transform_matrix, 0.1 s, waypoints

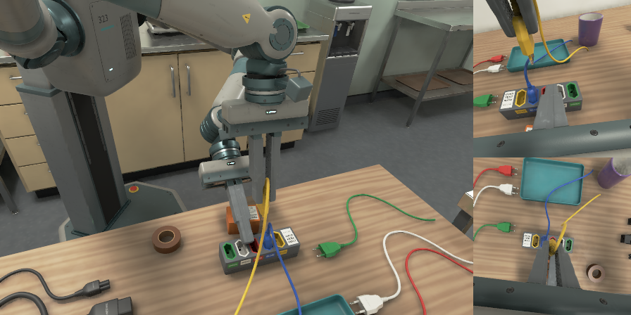R 635 -390 178, 13 -22 -97, -84 -54 1, 13. L 614 -393 56, 48 -73 -49, -84 -55 0, 0. Camera 676 -785 546, -18 78 -60, 96 26 5
right matrix: 0.523 -0.842 0.132 0.635 -0.814 -0.539 -0.217 -0.390 0.254 0.006 -0.967 0.178; gripper: 0.013
left matrix: 0.267 -0.838 0.475 0.614 -0.414 -0.545 -0.729 -0.393 0.870 -0.002 -0.493 0.056; gripper: 0.000

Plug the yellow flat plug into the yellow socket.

right matrix: 0.533 -0.834 0.144 0.664 -0.805 -0.552 -0.218 -0.379 0.261 0.000 -0.965 0.168; gripper: 0.000
left matrix: 0.298 -0.835 0.462 0.613 -0.444 -0.550 -0.707 -0.391 0.845 0.006 -0.535 0.038
